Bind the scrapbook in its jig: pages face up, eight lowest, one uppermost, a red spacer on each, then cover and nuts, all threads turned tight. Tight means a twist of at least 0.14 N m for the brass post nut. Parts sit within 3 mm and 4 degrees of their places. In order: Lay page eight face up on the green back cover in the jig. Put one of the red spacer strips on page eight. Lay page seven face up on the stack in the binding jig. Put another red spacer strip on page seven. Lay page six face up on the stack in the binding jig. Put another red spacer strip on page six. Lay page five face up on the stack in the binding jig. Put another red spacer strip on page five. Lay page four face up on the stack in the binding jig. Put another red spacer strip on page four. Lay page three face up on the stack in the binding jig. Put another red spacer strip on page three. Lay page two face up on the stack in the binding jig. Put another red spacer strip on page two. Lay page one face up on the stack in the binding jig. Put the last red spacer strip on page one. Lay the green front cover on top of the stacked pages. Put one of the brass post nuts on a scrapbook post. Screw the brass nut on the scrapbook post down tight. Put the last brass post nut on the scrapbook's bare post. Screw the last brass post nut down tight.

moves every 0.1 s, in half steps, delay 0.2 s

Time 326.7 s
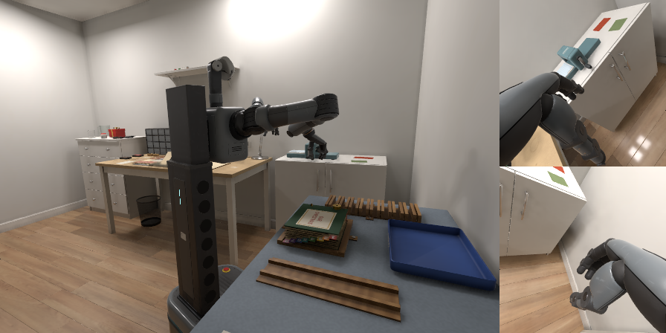C511 R590556600500600500595500531034t517522623i526572624m506572624r487540567e573492502 L532527681500600500428500430096t517513622i529394623m506393625r482393621e436527673

B440496569
R497498499 B436496574
R497498499 L496498497 B433495578
R497498499500500500500 B433495578
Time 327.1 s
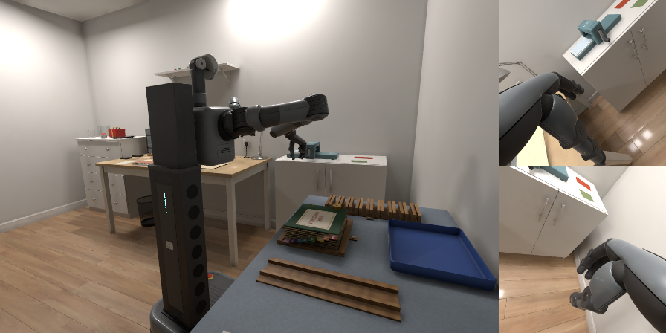C511 R558556609500600500586500550034t517522623i526572624m506572624r487540567e561492509 L484527675500600500445500417096t517513622i529394623m506393625r482393621e387527642

B433495578
B432495578
R503500496 B435495576
B438495572
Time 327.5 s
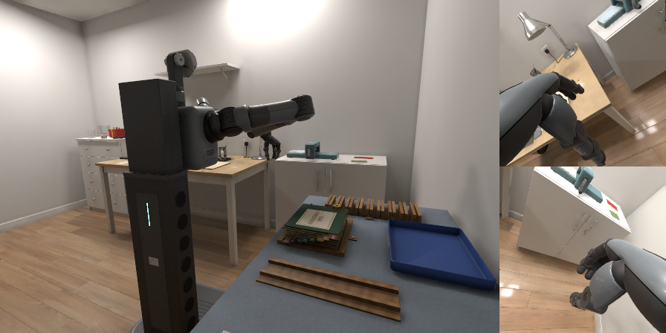C511 R522556610500600500572500569034t517522623i526572624m506572624r487540567e549492515 L434527657501600500466500406096t517513622i529394623m506393625r482393621e348527602

B443496567
B449496558
B455497551
B462498542
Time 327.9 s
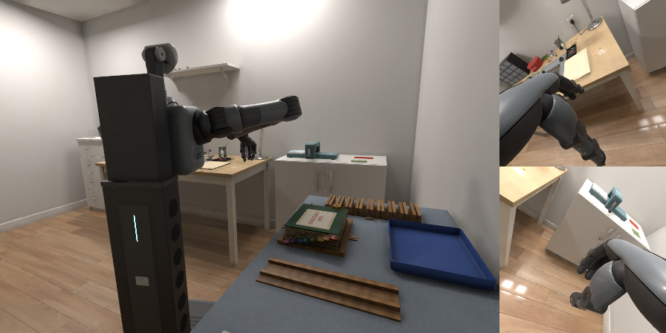C511 R490555603500600500555500583034t517522623i526572624m506572624r487540567e538492517 L394526630501600501487501401096t517513622i529394623m506393625r482393621e323527560

R503500501 L504500503 B470498532
B478499523
R503502501 B488499511
R504504503 L505504504 B495499501
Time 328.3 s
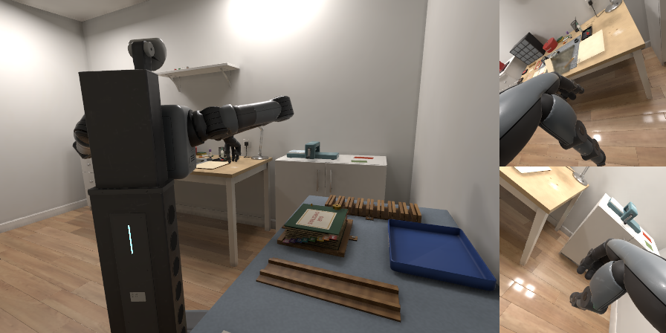C511 R473555597500600500544500590034t517522623i526572624m506572624r487540567e531492517 L374526611501600501500501400096t517513622i529394623m506393625r482393621e313527535

R505504504 B495499494
B488499485
B479500474
R500494491 L501494493 B470500460
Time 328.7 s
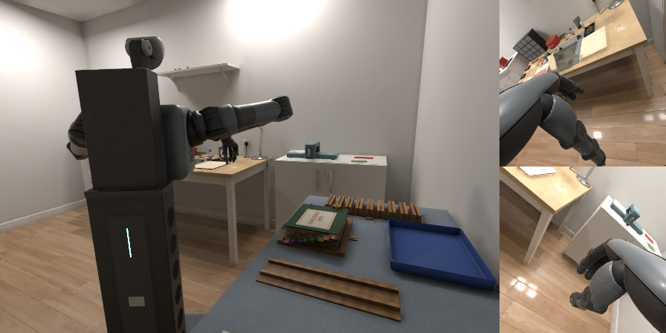C511 R473556594500600499544501590034t517522623i526572624m506572624r487540567e532492512 L375527609500600500500500400096t517513622i529394623m506393625r482393621e314527533

R503496492500502500500 L503494494 B462501447
R504498495 B455502436
R504498498 L504498498 B450503428
B445505423
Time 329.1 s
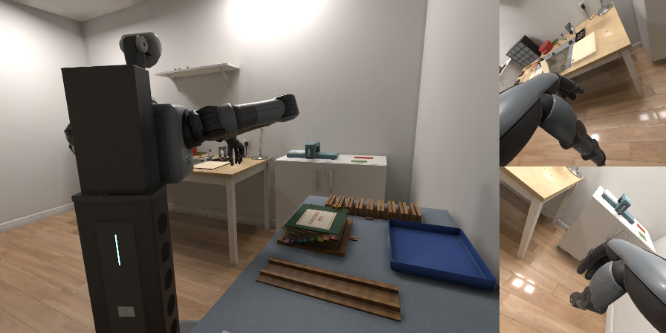C511 R486556573500600499553501585034t517522623i526572624m506572624r487540567e537492482 L389527598501600500491501400096t517513622i529394623m506393625r482393621e323527529

L500498496 B440505419
R500498496502500499500 B436506417
B433507415
B432507414
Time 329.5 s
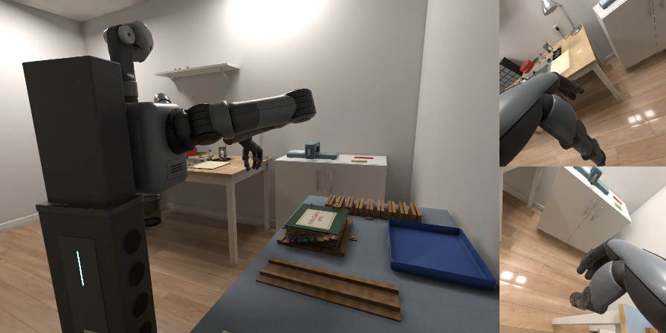C511 R507556531499600499570501571034t517522623i526572624m506572624r487540567e537492428 L418527575500600500470500405096t517513622i529394623m506393625r482393621e339527522

R498500501 B431507416
B433507419
B435507422
B437506428
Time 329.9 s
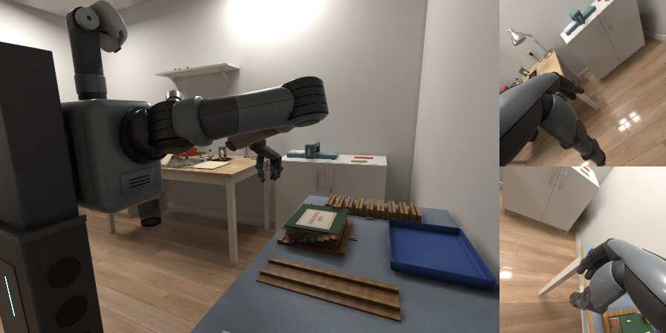C511 R519556475500600500586500551034t517522623i526572624m506572624r487540567e522492369 L444526541500600500447501415096t517513622i529394623m506393625r482393621e355527509

B441506434
B446505440
R497500504 B452504446
L500502504 B458504456
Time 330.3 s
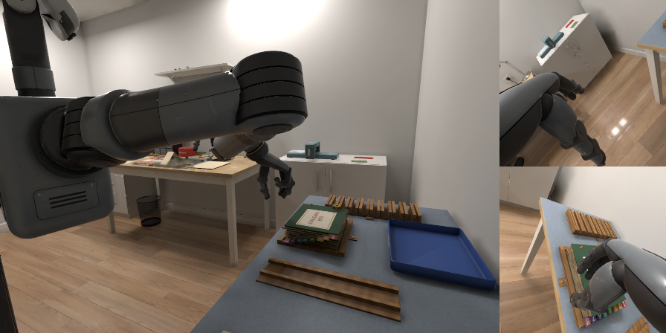C511 R517556424500600500595500531034t517522623i526572624m506572624r487540567e498492322 L459526505501600500429501430096t517513622i529394623m506393625r482393621e365527495

B466503462
R502500504 L500502504 B473503472
L500502504 B482502484
R501502506 B490502494
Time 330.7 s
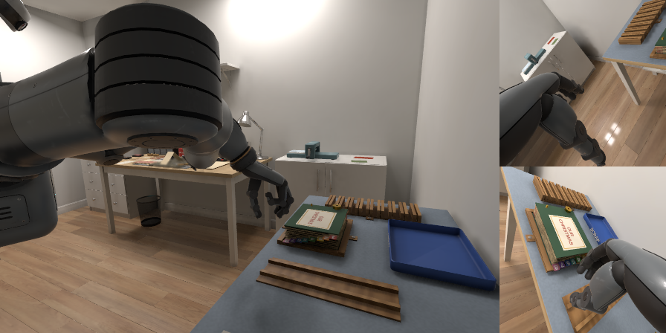C511 R510555393500600500599500517034t517522623i526572624m506572624r487540567e478492296 L464526481501600500419501441096t517513622i529394623m506393625r482393621e369527486

hold
L501504506
hold
hold
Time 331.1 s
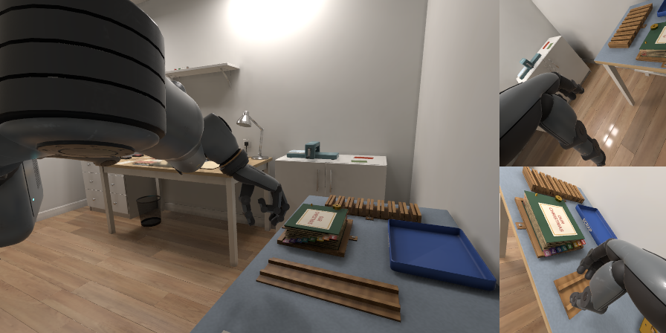C511 R507556388500600500599500515034t517522623i526572624m506572624r487540567e475492294 L463526477501600500418501442096t517513622i529394623m506393625r482393621e367527484

hold
hold
hold
hold
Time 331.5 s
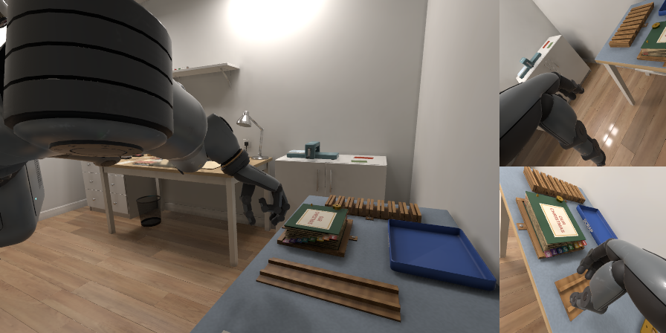C511 R508556389500600500599500515034t517522623i526572624m506572624r487540567e476492294 L463526478501600500418501442096t517513622i529394623m506393625r482393621e367527485

hold
hold
B500500500
Re502524499
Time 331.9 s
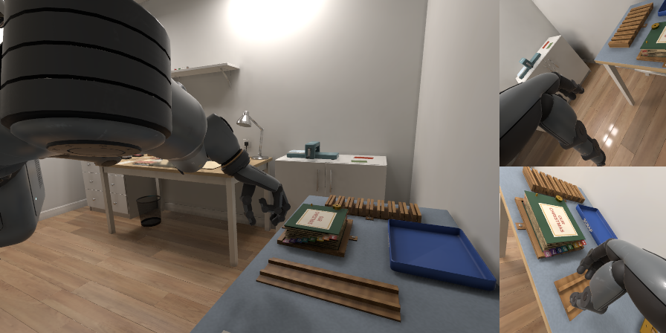C511 R508556388500600500599500515034t517522623i526572624m506572624r487540567e476492294 L463527478501600500418501442096t517513622i529394623m506393625r482393621e368527485

Re503542496
Re502550495
Re501550497
Re501552497
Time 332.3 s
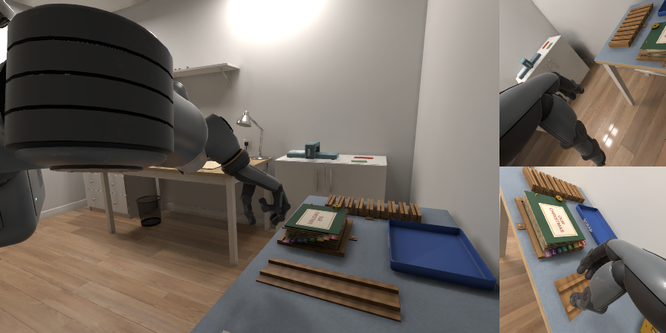C511 R508556388500600500599500514034t517522623i526572624m506572624r487540567e476499293 L463527478501600500418501442096t517513622i529394623m506393625r482393621e368527485

Re496554497
R501500502e497560499
Re497564506
Re494572510
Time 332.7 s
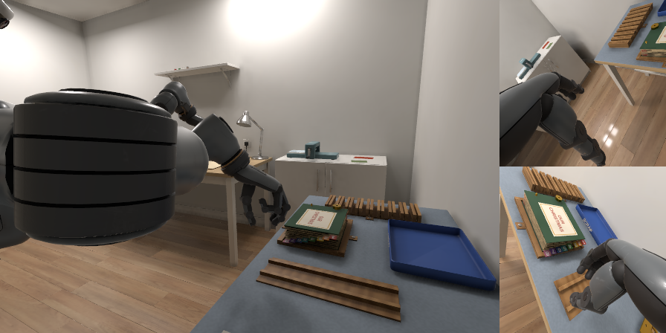C511 R508556388500600500599500515034t517522623i526572624m506572624r487540567e476508293 L463527478501600500418500442096t517513622i529394623m506393625r482393621e368527485

R500498500e489572510
Re487574514
Re483578520
R503500492500502500500e481568515
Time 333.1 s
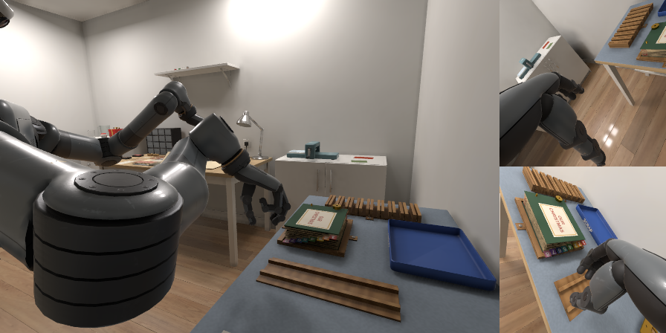C511 R508556388500600500599500515034t517522623i526572624m506572624r487540567e474526295 L463527478501600500418501442096t517513622i529394623m506393625r482393621e368527485

R507502465500508500500e477536485
R513504435499514498500
R525504413499520498500
R534506404500522500500
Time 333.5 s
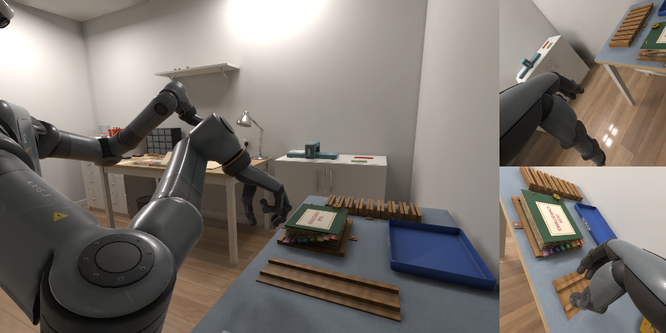C511 R509556383500600500599500511034t517522623i526572624m506572624r487540567e469535292 L463527478501600500418500442096t517513622i529394623m506393625r482393621e368527485

R536506400500522500500
R535506398500522500500
R530504397500522500500
R525504395498522501500
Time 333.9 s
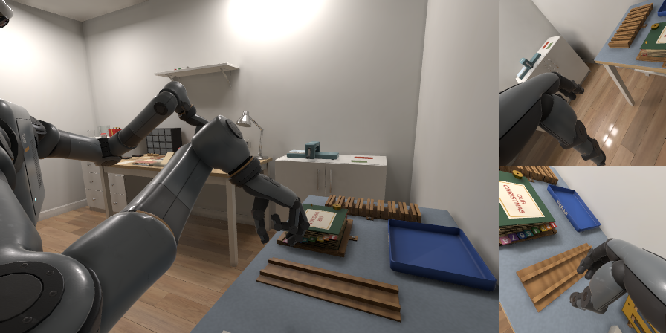C511 R516557362500600500600500495034t517522623i526572624m506572624r487540567e459532278 L463527478501600500418501442096t517513622i529394623m506393625r482393621e368527485

R519502393497522499500
R515502393499520498500
R507502393499520498500
R502502391498520501500
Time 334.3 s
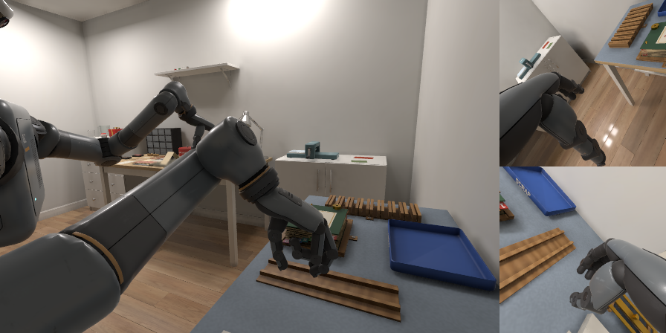C511 R520558342500600500598500481034t517522623i526572624m506572624r487540567e450531270 L463527478501600500418501442096t517513622i529394623m506393625r482393621e368527485

R497500394498520501500e438510471
R492500394498520501500
R486500395497520499500
R482500395497520499500
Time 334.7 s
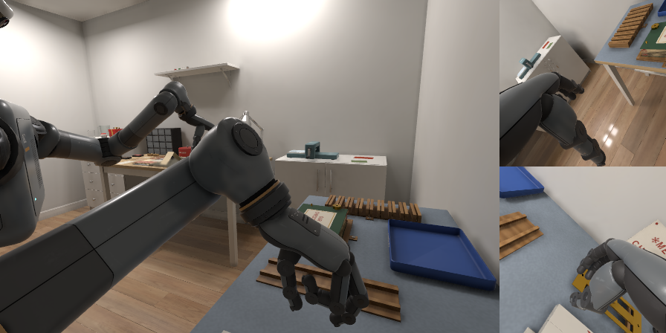C511 R520558316500600501594500465034t517522623i526572624m506572624r487540567e433534262 L463527478501600500418501442096t517513622i529394623m506393625r482393621e368527485

R475500396500520500500
R469502397500520500500e432510490
R464500399498520501500
R460500401498522501500e438518503
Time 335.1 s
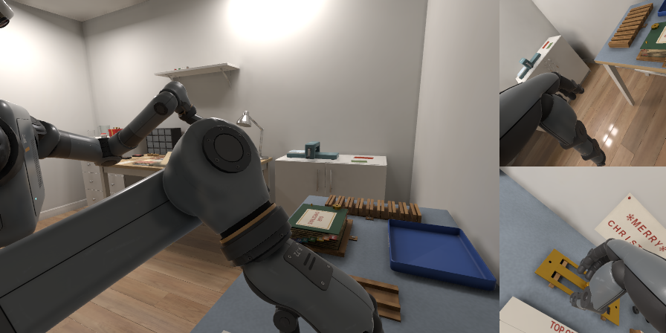C511 R516558293500600501587500452034t517522623i526572624m506572624r487540567e417538259 L463527478501600500418501442096t517513622i529394623m506393625r482393621e368527485

R457500403498524501500e441522508
R458500402498524501500e445512506
R466500400498524501500e454504503
R478500397500522500500e469500500
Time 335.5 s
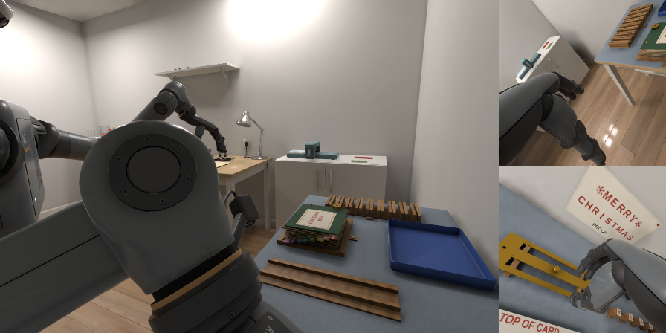C511 R508558275500600500580500440034t517522623i526572624m506572624r487540567e407541260 L463526478501600500418501442096t517513622i529394623m506393625r482393621e368527485

R488502394500522500500e483496498
R494500393498522501500
R498500391498524501500
R498500391499524498500
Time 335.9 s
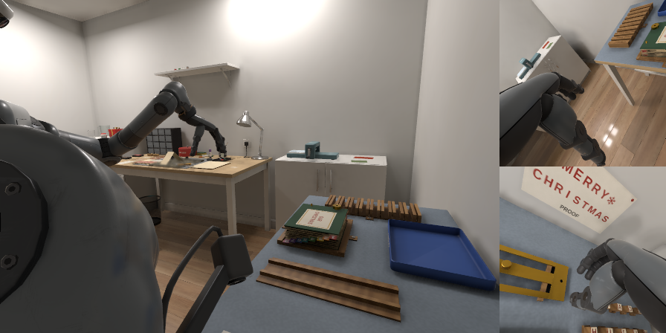C511 R502558250500600501567501426034t517522623i526572624m506572624r487540567e400541260 L463527478501600500418501442096t517513622i529394623m506393625r482393621e368527485

R497500394499522498500
R496500392497522499500e515482490
R499500393498522501500e521478489
R499500393498522501500e527480491
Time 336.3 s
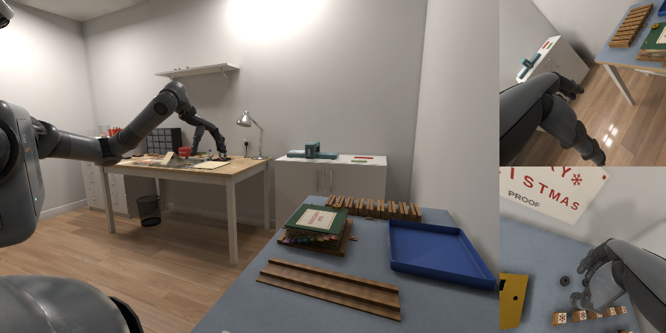C511 R501558226500600501553501415034t517522623i526572624m506572624r487540567e403539259 L463527478501600500418501442096t517513622i529394623m506393625r482393621e368527485

R499502393497522499500e531480491
R498510400497520499500
R497524411499518498500
R499536428499514498500
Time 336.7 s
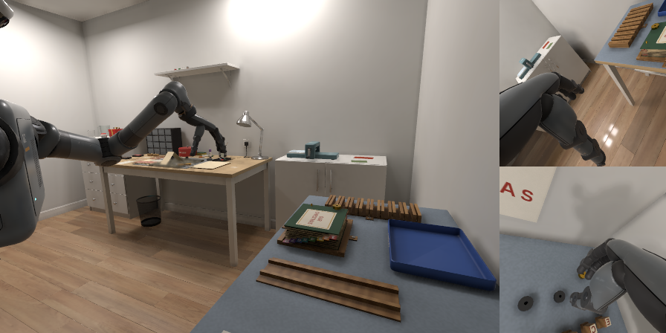C511 R500558206499600501541501409034t517522623i526572624m506572624r487540567e407535257 L463527478501600500418501442096t517513622i529394623m506393625r482393621e368527485

R502538456497510499500
R502530478
R501514493
hold
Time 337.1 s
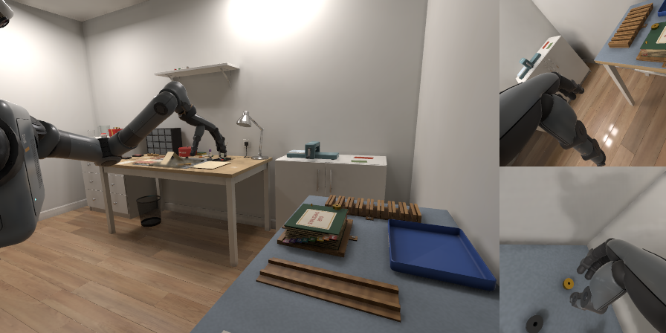C511 R500566190500600501530501405034t517522623i526572624m506572624r487540567e414534257 L463527477501600500418501442096t517513622i529394623m506393625r482393621e368527485

hold
hold
R505512493
R508522485
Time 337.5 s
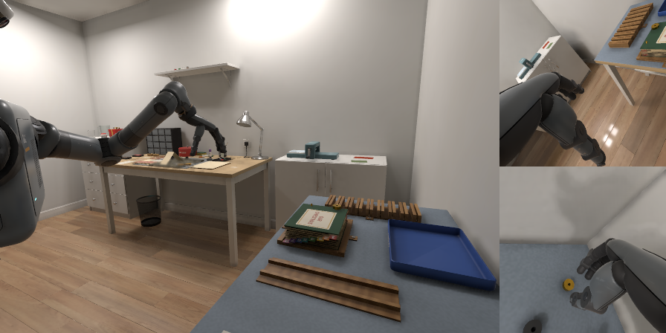C511 R500567189500600500530500405034t517522623i526572624m506572624r487540567e414535257 L463527478501600500418501442096t517513622i529394623m506393625r482393621e368527485

R509526482
R506526486
R503522489
R502512495500502500500
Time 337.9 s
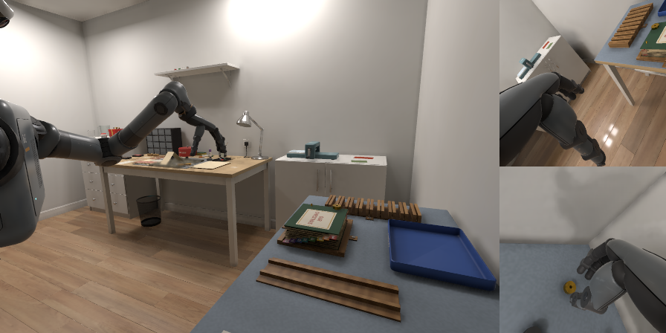C511 R501571186500600500530500405034t517522623i526572624m506572624r487540567e417535257 L463527477501600500418501442096t517513622i529394623m506393625r482393621e368527485

R502506499
R500502500500500500500
hold
hold
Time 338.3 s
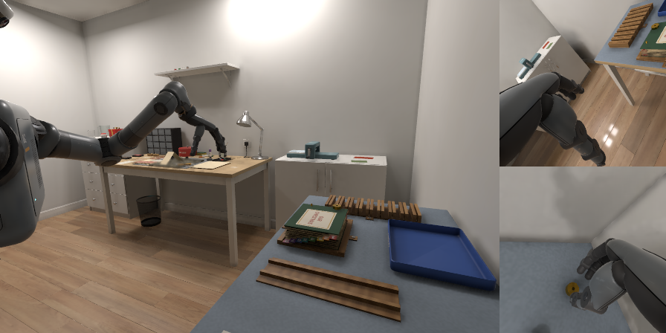C511 R502574185500600500529500404034t517522623i526572624m506572624r487540567e418535258 L463527478501600500418501442096t517513622i529394623m506393625r482393621e368527485

hold
R500502500
R500506500
R498510501
R497512499
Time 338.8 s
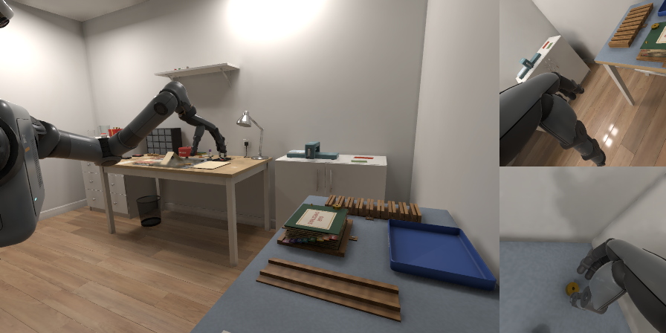C511 R502574185500600500530500404034t517522623i526572624m506572624r487540567e418536258 L463527478501600500418501442096t517513622i529394623m506393625r482393621e368527485

R499512498500498500500
R500510500
R498510501
R498510501
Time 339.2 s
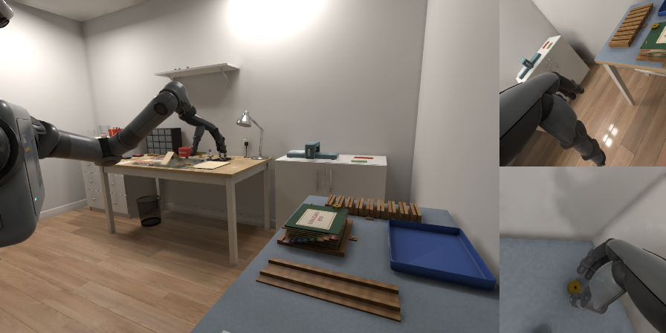C511 R501577185500600500530500405034t517522623i526572624m506572624r487540567e418536258 L463527478501600500418501442096t517513622i529394623m506393625r482393621e368527485

R500510500
R500506500
R500504500
R500504500
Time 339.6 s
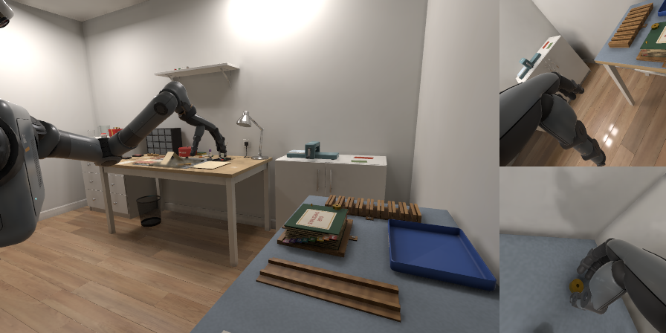C511 R501579185500600500530500405034t517522623i526572624m506572624r487540567e418537259 L463527478501600500418501442096t517513622i529394623m506393625r482393621e368527485

R500504500
R500504500
hold
R500502500
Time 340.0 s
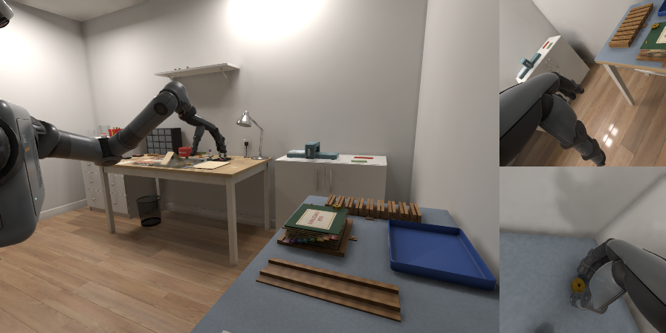C511 R501580185500600500530500405034t517522623i526572624m506572624r487540567e418537259 L463527478501600500418501442096t517513622i529394623m506393625r482393621e368527485

R500504500
R500504500
R500504500
hold
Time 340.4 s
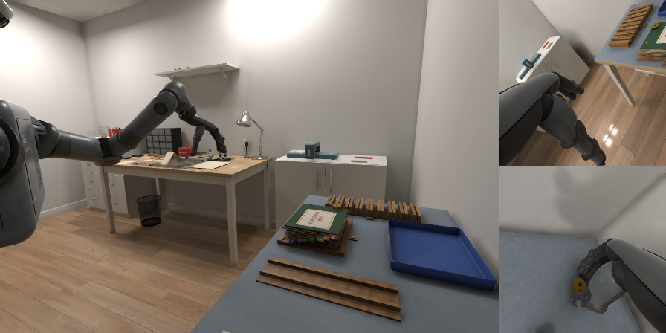C511 R501581185500600500530500405034t517522623i526572624m506572624r487540567e418538259 L463527478501600500418501442096t517513622i529394623m506393625r482393621e368527485

R500504500
R500504500
R498504501
R500500500t500502500
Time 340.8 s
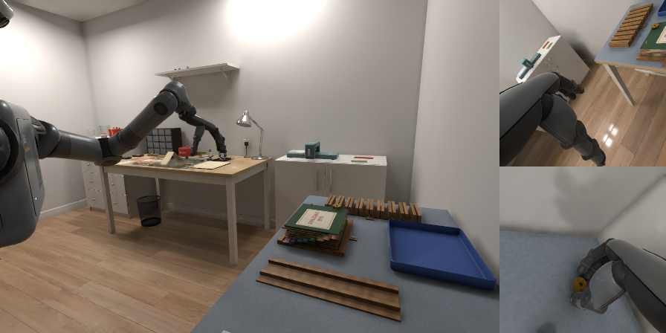C511 R501581185500600500530500405034t517522623i526572624m506572624r487540567e418538259 L463527478501600500418501442096t517513622i529394623m506393625r482393621e368527485

Rt500505499i500498500m500498499r500500499
Rt501509499i500496500m500496499r500500497
hold
Rt501506499i500497500m500497500r500500497
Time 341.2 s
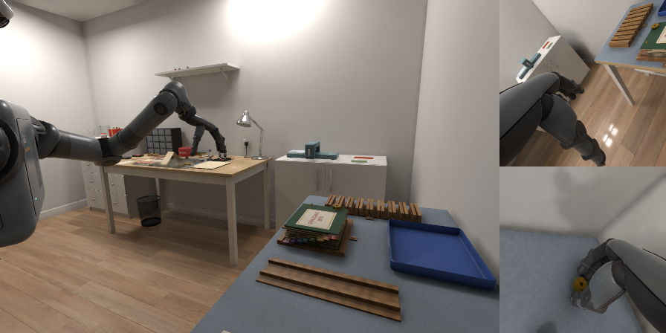C511 R502581185500600500530500405030t517525623i526571624m506571624r487540566e418538259 L463527478501600500418501442096t517513622i529394623m506393625r482393621e368527485

Rr500500497
Rt499492501i500504500m500503501r500500503
Rt499489501m500504501
Rt499494502i500499501m500499501
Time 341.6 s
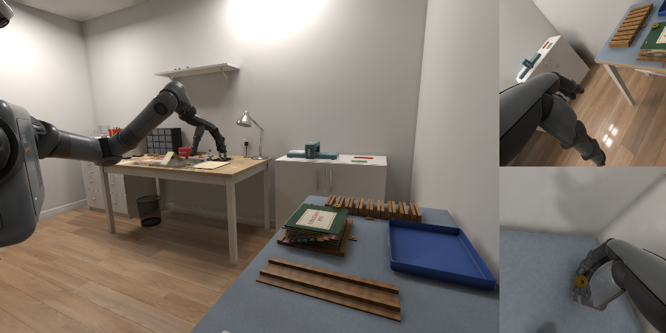C511 R502581185500600500530500405021t518531622i525568624m506568624r487540562e418538259 L463527478501600500418501442096t517513622i529394623m506393625r482393621e368527485

Rt500499501m500496501
Rt500501500i500496500m500495500
Ri499493500m500494500
Ri499493500m500494500
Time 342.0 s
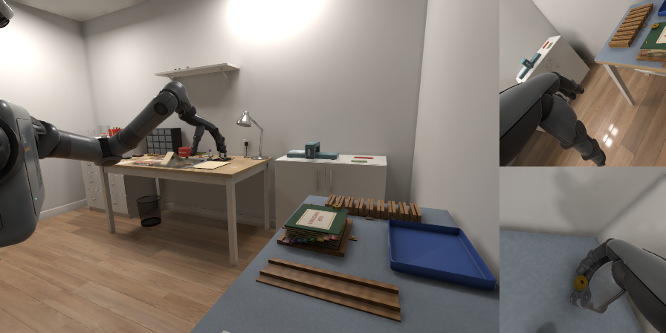C511 R502581185500600500530500405029t517523624i525569625m506568625r487540566e418538259 L463527478501600500418501442096t517513622i529394623m506393625r482393621e368527485

Rm500494500
Ri499492499m500494499
Ri499493499m500494499
Rm500499499
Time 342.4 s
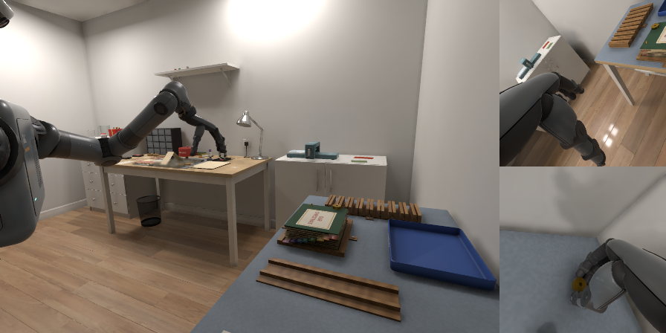C511 R502581185500600500530500405023t517523623i525563625m506562625r487540566e418538259 L463527478501600500418501442096t517513622i529394623m506393625r482393621e368527485

Rt501507499i500498499m500499499
Rt501513498i500497499m500498499r500500497
Rt501516497i500495498m500495498
Rr500500497
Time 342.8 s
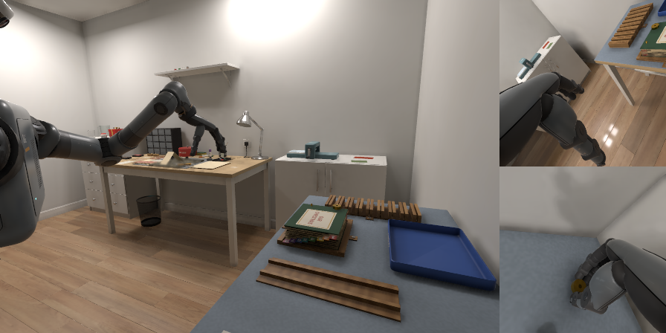C511 R501581185500600500530500405020t517523623i525559625m506559624r487540566e418538259 L463527478501600500418501442096t517513622i529394623m506393625r482393621e368527485

Rt501515497i499492498m500493498r500500497
Rt502514497r500500497
Rr500500497
R500500500
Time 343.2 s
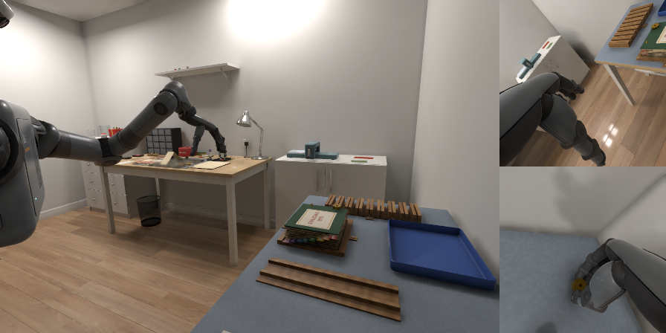C511 R501581185500600500530500405018t516525624i525559625m506558625r487540562e418538259 L463527478501600500418501442096t517513622i529394623m506393625r482393621e368527485

R500494500i499492497r500501497
R501486502
R501470506
R502458512r500501498
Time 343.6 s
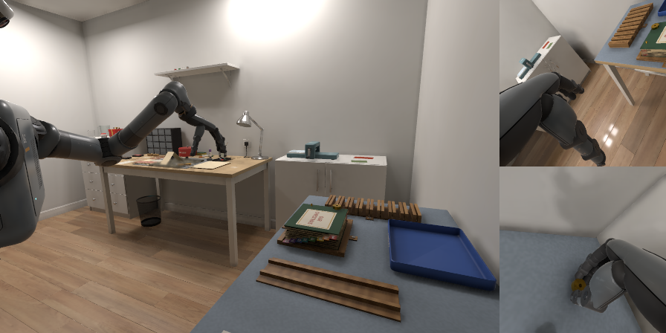C511 R501580185500600500530500405018t517525624i525559625m506558625r487541558e418538259 L463527477501600500418501442096t517513622i529394623m506393625r482393621e368527485

R504448521
R507440530
R509434540500494500500
R510434546500488500500
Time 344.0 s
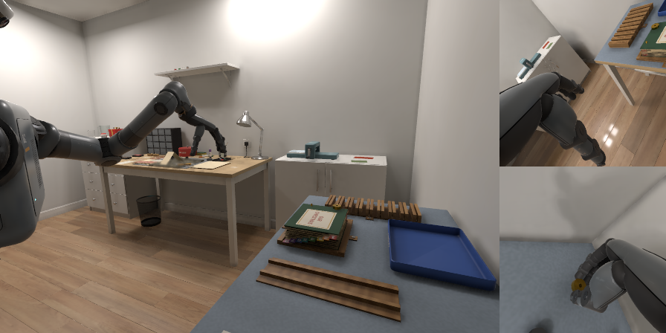C511 R502569189500600500530500405018t517525624i525559625m506558625r487542556e416536258 L463527477501600500418501442096t517513622i529394623m506393625r482393621e368527485

R512444559500480500500
R514460571500472500500e478498496
R517480581501466502500e477502499
R520494586503462501500e479508502
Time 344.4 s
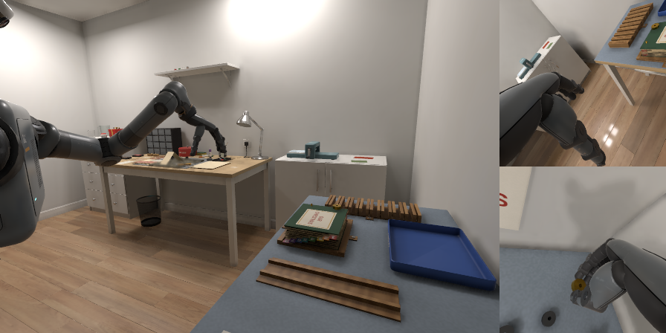C511 R505558200500600499541499409018t517525624i525559625m506558625r487542556e414535257 L463527478501600500418501442096t517513622i529394623m506393625r482393621e368527485

R522500590502462499500
R521502588500462500500
R520500591500460500500
R520500591503460501500
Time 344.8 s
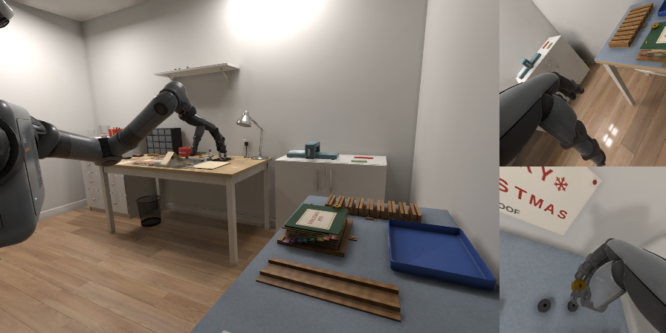C511 R510557221500600499567499426018t517525624i525559625m506558625r487542556e408537258 L463527478501600500418501442096t517513622i529394623m506393625r482393621e368527485

R519500589503462501500
R521500588502462499500
R522500590502462499500e502498499
R521500588500462500500
